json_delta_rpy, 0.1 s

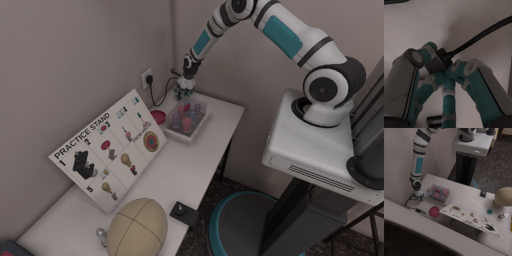R 672 -273 68, 27 -10 -96, -83 -53 -17, 25, tips 0 -38 155, 5 0 141, 7 10 145, -4 10 145, -6 0 142. Base. Camera 204 607 772, 30 -65 -70, -90 -44 3

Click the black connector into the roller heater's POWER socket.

{"arm": {"position": {"x": -3.6, "y": -0.3, "z": 3.6}, "rotation": {"roll": -2.4, "pitch": -0.8, "yaw": 3.4}, "grip": 0.06}}
